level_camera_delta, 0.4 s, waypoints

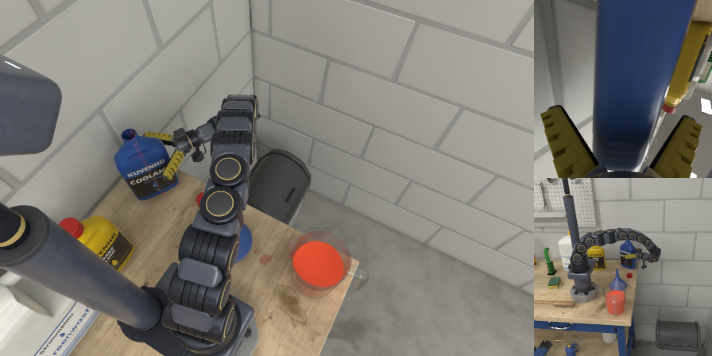R -274 714 475, -88 5 -48, 48 1 -88, 88. Camera 833, 0 86 51, 100 0 0

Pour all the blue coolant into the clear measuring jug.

R531490517500500500499
